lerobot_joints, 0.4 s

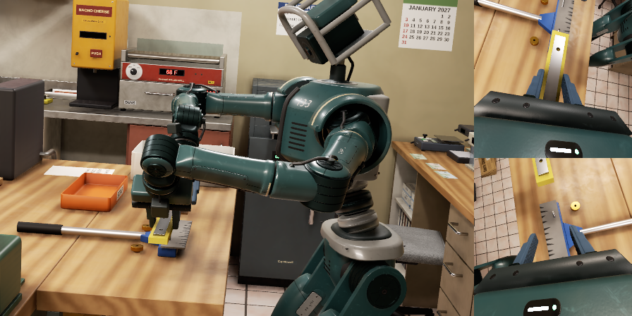R joints 89 14 -91 101 -97 51 9, 415 139 106, 11 61 -78, 98 -18 0, 63. L joints 65 66 -56 77 -61 98 -86, 458 353 108, -11 -65 -76, -99 17 1, 35. Torso joints 384. Base. Camera 565 1830 518, -16 -97 -18, -99 15 7
{"right_j1.pos": 89.3, "right_j2.pos": 14.4, "right_j3.pos": -91.0, "right_j4.pos": 101.2, "right_j5.pos": -96.7, "right_j6.pos": 50.8, "right_j7.pos": 9.5, "right_grip.pos": 58, "left_j1.pos": 64.5, "left_j2.pos": 65.7, "left_j3.pos": -55.6, "left_j4.pos": 76.8, "left_j5.pos": -61.2, "left_j6.pos": 98.0, "left_j7.pos": -86.3, "left_grip.pos": 31, "t1.pos": 383.9, "forward.pos": 0.0, "left.pos": 0.0, "turn_left.pos": 0.0}

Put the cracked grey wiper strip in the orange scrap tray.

{"right_j1.pos": 84.6, "right_j2.pos": 12.7, "right_j3.pos": -94.3, "right_j4.pos": 99.2, "right_j5.pos": -101.7, "right_j6.pos": 47.2, "right_j7.pos": 9.0, "right_grip.pos": 57, "left_j1.pos": 64.5, "left_j2.pos": 65.7, "left_j3.pos": -55.6, "left_j4.pos": 76.8, "left_j5.pos": -61.1, "left_j6.pos": 98.1, "left_j7.pos": -86.3, "left_grip.pos": 23, "t1.pos": 384.0, "forward.pos": -0.3, "left.pos": -0.2, "turn_left.pos": 0.0}
